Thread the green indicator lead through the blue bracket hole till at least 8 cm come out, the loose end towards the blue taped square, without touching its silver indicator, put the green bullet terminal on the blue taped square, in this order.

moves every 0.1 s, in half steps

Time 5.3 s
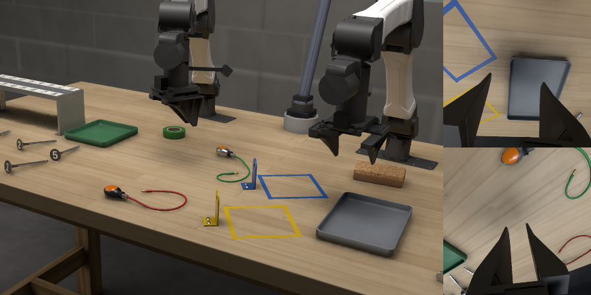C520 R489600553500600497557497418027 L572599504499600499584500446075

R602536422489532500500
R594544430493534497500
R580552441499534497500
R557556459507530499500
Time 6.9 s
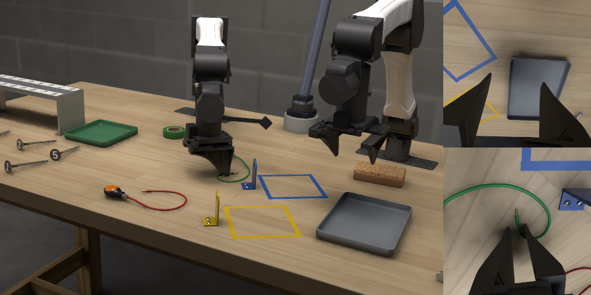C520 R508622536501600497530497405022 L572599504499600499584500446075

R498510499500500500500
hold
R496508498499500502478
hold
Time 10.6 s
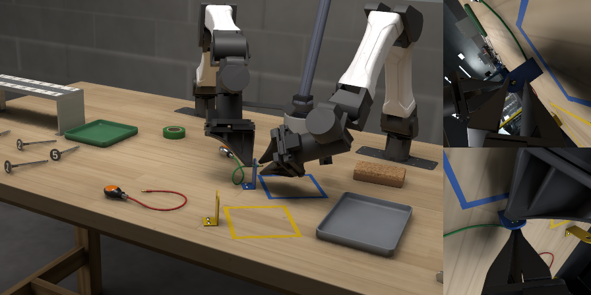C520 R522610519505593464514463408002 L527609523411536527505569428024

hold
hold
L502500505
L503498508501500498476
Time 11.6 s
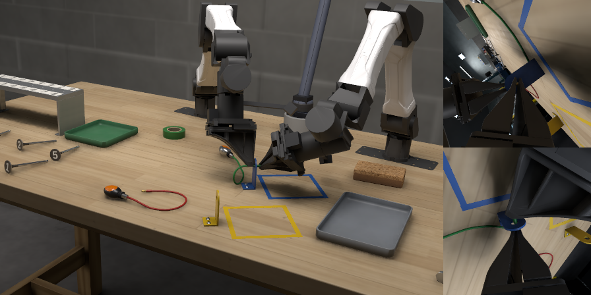C520 R522610519505593463514463408002 L527609523411536528505569428004

hold
hold
hold
R497492503 L506502501
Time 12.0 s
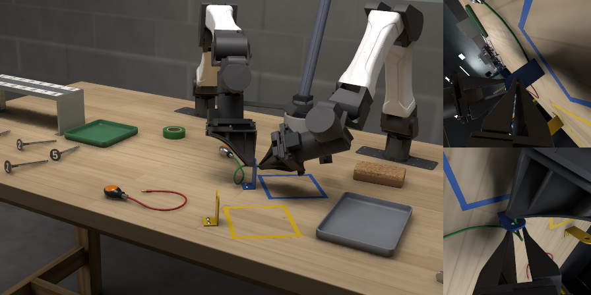C520 R522610519505593463514463408016 L527609523411536528505569428004

R492476508 L519502502
R484458513498500499500 L533502505497498497500
R471442511492500499500 L543502506491496490500
R461436509489500500512 L550504506484494482500
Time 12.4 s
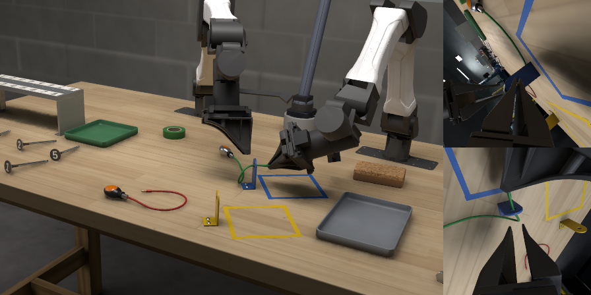C520 R518602521506592461514460409016 L533609524412540525509566425004

R454436506489500500500 L550506504478492475500
R451440503490500498511 L551508503474490469500
R452448501490500498500 L548510499471488466500
R459458500492500499504 L546512498469488465500
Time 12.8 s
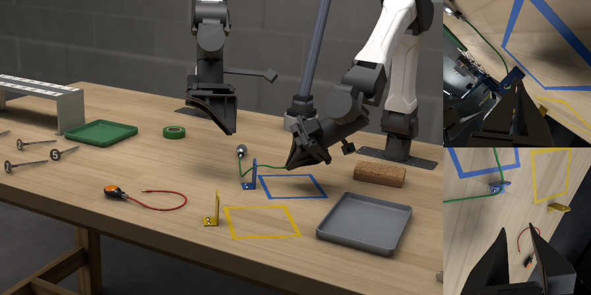C520 R509591521506589455513454412040 L542610525420559511525549417004

R465468500494500499500 L542514499469488465500
R476478500 L538516499471488468500
L534518497471488468500
L529518498469488467500
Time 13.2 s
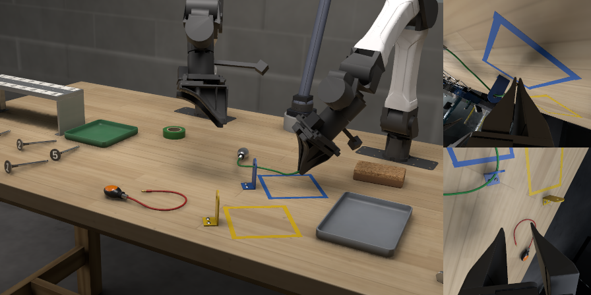C520 R505588521506588453513453413040 L548613524434575492539526412004

L524520495469488467500
L521522496472490470500
L516524498478492475500
L513524499485494485500
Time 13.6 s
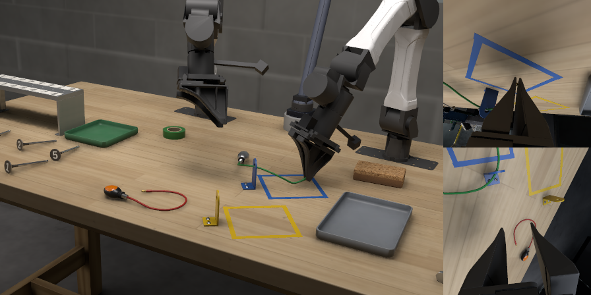C520 R505588521506588453513453413040 L552617524449582475547503412004

L509520500491496492500
L504516500
L503510499
hold
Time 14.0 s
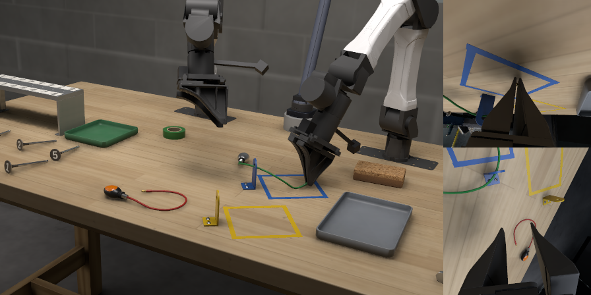C520 R505588521506588453513453413040 L552619524451583473548500412004

hold
hold
hold
L503502499501500498518
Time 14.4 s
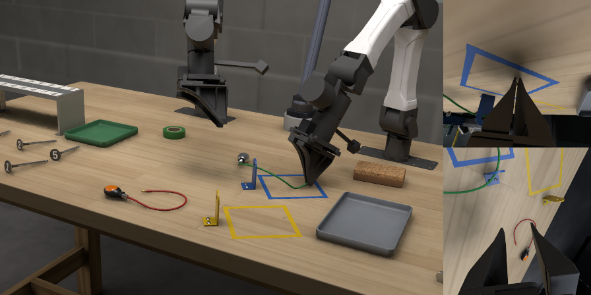C520 R505588521506588453513453413040 L552619524451583473548500412004

hold
hold
hold
hold
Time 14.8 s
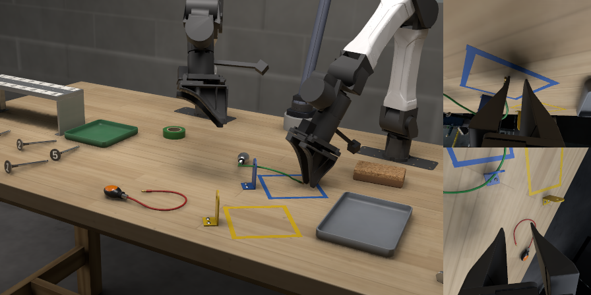C520 R505588521506588453513453413040 L553619524451583473548500412022

L502486501
L504466500500500500504
L511442500
L519426502500500500510
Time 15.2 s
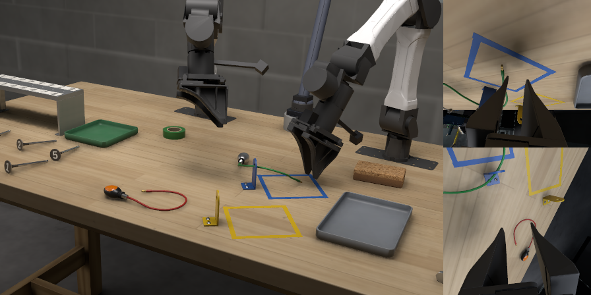C520 R505588521506588453513453413040 L554612524451583473548500412034

L529418504
L537418505500500500505
L539428506
L536442507
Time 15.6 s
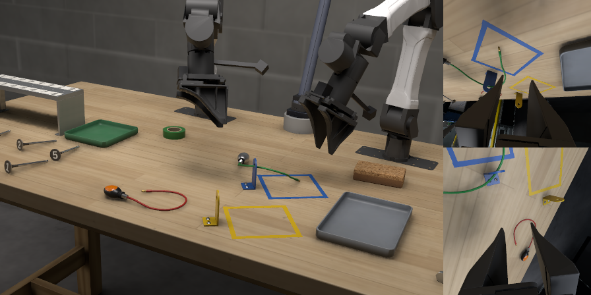C520 R505588521506588453513453413040 L560598524451583473548500412040

L524462504
hold
L504494500
hold
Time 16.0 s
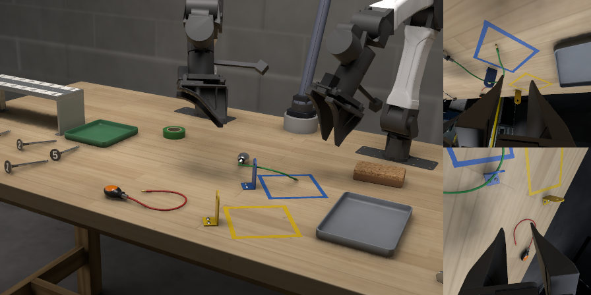C520 R505588521506588453513453413040 L563594525451583473548500413040

hold
hold
hold
hold
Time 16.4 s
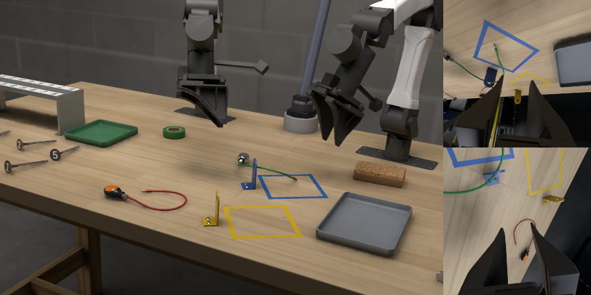C520 R505588521506588453513453413040 L563594525451583473549500413040

hold
hold
hold
hold
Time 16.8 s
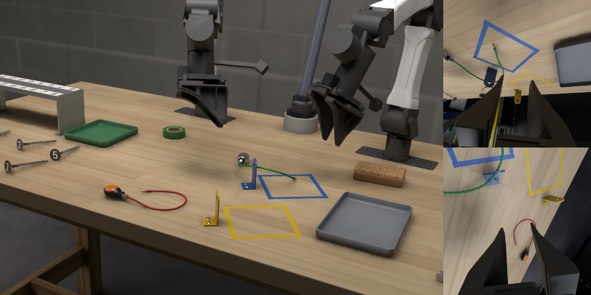C520 R505588521506588453513453413040 L563594525451583473549500413040

hold
hold
hold
hold
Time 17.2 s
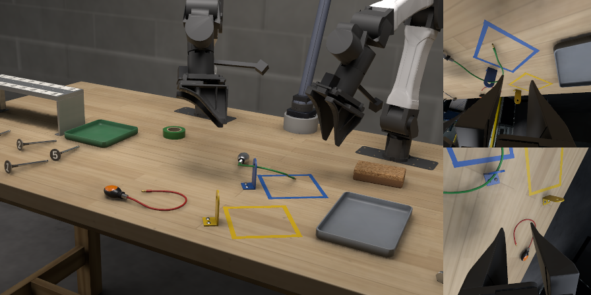C520 R505588521506588453513453413040 L563594525451583473549500413040

hold
hold
hold
hold
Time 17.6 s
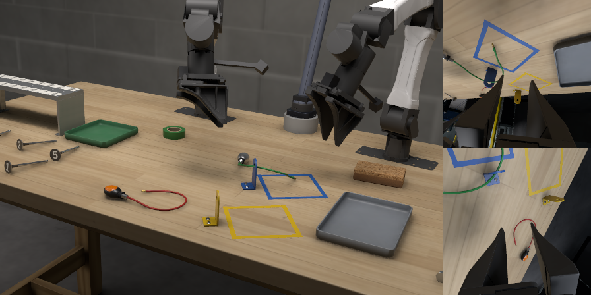C520 R505588521506588453513453413040 L563594525451583473549500413040

hold
hold
hold
hold
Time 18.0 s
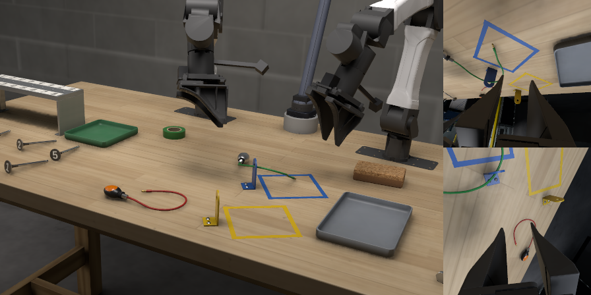C520 R505588521506588453513453413040 L563594525451583473549500413040

done
